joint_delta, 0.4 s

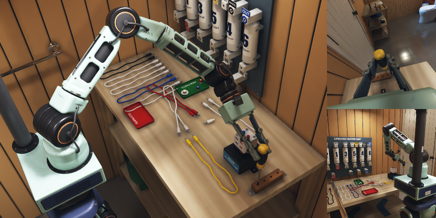R joints -17 51 -38 95 -43 42 -63, 552 -318 1056, -1 -83 -55, -100 1 0, 32. Torso joints 444. Base. Camera -28 -877 2037, 30 64 -70, 86 -50 -9

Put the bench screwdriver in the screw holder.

R500518501499499491514468 B500500500
